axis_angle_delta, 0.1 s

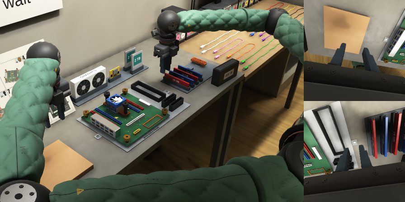R 742 -233 108, 0 0 -100, -6 -100 0, 24. L 758 336 175, 0 0 -100, -6 -100 1, 42. Camera 50 830 823, 48 -67 -57, -80 -60 3

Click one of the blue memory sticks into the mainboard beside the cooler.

right position: -1.0 -5.3 -0.5; rotation: -0.17 0.95 -0.27 0.2
left position: 0.0 0.0 0.0
